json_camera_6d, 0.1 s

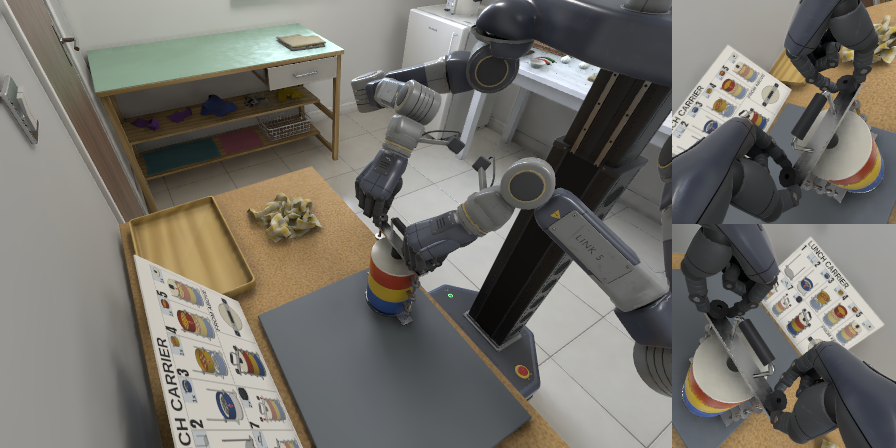R 93 -13 740, -2 72 69, -62 54 -58, 9, tips 11 27 124, 19 59 125, 6 45 70, -10 42 62, -22 40 56. L 154 77 651, -2 73 69, 100 4 -2, 11, tips 16 -26 124, 16 -59 126, 6 -45 63, -10 -43 56, -22 -42 51. Base. Camera 707, 2 -72 -69
{"right": {"position": [0.093, -0.013, 0.740], "rotation": [0.788, 0.437, -0.433, -0.615, 0.536, -0.578], "gripper": 0.009, "thumb": [0.011, 0.027, 0.124], "index": [0.019, 0.059, 0.125], "middle": [0.006, 0.045, 0.070], "ring": [-0.010, 0.042, 0.062], "little": [-0.022, 0.040, 0.056]}, "left": {"position": [0.154, 0.077, 0.651], "rotation": [0.040, -0.686, 0.726, 0.999, 0.042, -0.015], "gripper": 0.011, "thumb": [0.016, -0.026, 0.124], "index": [0.016, -0.059, 0.126], "middle": [0.006, -0.045, 0.063], "ring": [-0.010, -0.043, 0.056], "little": [-0.022, -0.042, 0.051]}, "base": [0.000, 0.000, 0.000]}

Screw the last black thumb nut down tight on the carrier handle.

{"right": {"position": [0.094, -0.014, 0.741], "rotation": [0.788, 0.437, -0.433, -0.615, 0.537, -0.577], "gripper": 0.000, "thumb": [0.018, 0.034, 0.122], "index": [0.016, 0.052, 0.123], "middle": [0.006, 0.044, 0.070], "ring": [-0.010, 0.042, 0.062], "little": [-0.022, 0.040, 0.056]}, "left": {"position": [0.154, 0.076, 0.651], "rotation": [0.040, -0.686, 0.726, 0.999, 0.042, -0.016], "gripper": 0.000, "thumb": [0.016, -0.036, 0.122], "index": [0.018, -0.050, 0.123], "middle": [0.006, -0.045, 0.063], "ring": [-0.010, -0.043, 0.056], "little": [-0.021, -0.041, 0.051]}, "base": [0.000, 0.000, 0.000]}
